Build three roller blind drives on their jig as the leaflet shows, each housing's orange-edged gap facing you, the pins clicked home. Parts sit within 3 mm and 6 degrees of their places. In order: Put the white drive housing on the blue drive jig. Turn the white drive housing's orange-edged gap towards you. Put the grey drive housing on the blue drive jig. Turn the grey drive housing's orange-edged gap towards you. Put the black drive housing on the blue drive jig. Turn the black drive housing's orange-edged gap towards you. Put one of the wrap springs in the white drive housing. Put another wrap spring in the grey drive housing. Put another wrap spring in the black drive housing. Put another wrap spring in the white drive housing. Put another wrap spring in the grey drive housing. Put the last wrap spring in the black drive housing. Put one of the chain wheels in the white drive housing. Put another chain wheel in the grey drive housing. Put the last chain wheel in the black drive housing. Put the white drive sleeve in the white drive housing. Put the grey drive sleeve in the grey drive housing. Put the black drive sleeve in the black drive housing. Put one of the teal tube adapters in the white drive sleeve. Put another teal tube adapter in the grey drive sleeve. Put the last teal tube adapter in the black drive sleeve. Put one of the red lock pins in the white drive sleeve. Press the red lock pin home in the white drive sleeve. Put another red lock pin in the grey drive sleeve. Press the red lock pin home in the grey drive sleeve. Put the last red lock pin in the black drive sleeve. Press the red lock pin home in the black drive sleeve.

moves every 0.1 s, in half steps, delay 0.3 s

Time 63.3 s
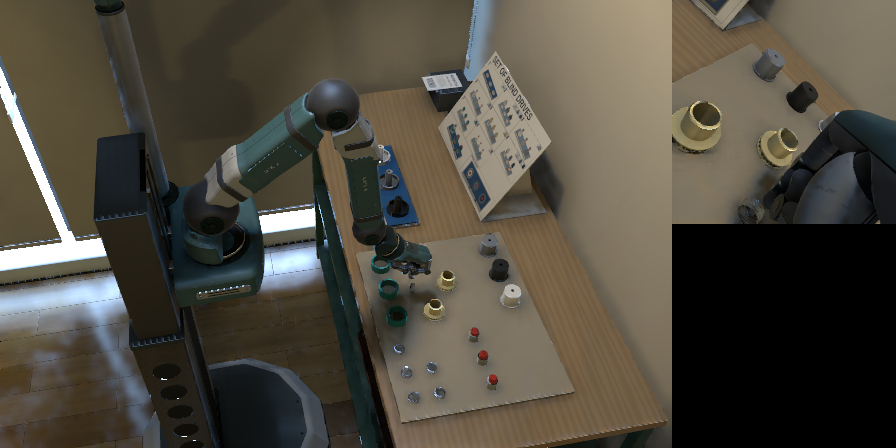C546 R549839526501600500599499516000t521544580i518546624m506544574e503700514

R484522499
R485526501
R492524502
R496518502500500500500
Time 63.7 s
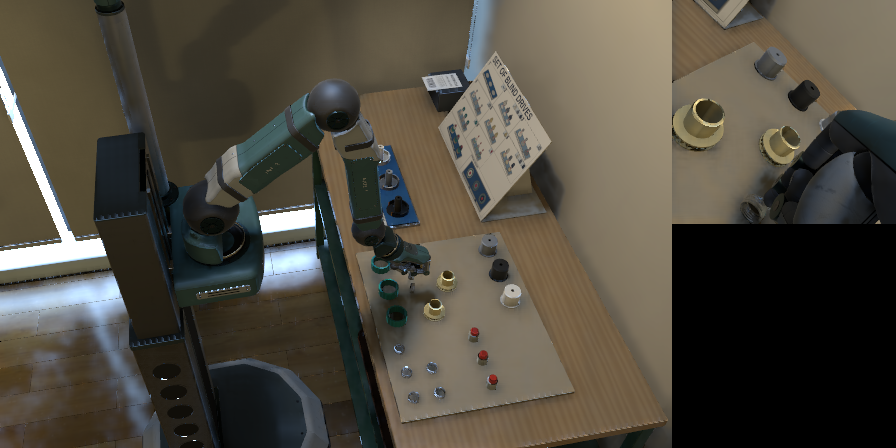C546 R548841526500600500599500516000t521544580i518548624m506544574e504702515

R500512500
R504506498
R508502498
R511498499
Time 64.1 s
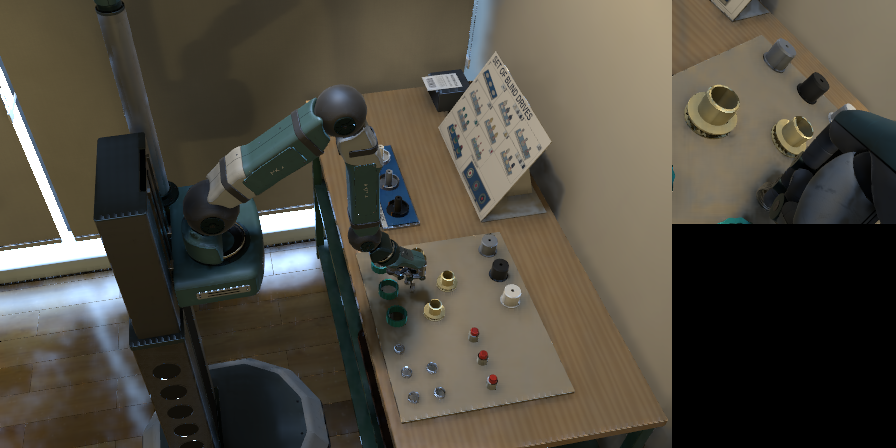C546 R547845526500600500599500516000t521544580i518548624m506544574e507705515

R513494498
R513494498
R512494496
R512496496500502500500
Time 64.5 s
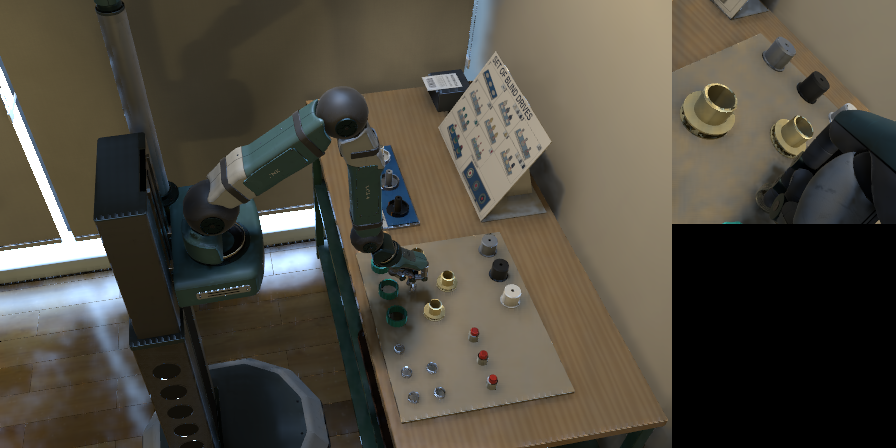C546 R549845525500600500599500516000t521544580i518548624m506544574e507705515

R513498498
R513500498
R513500498
R512500496
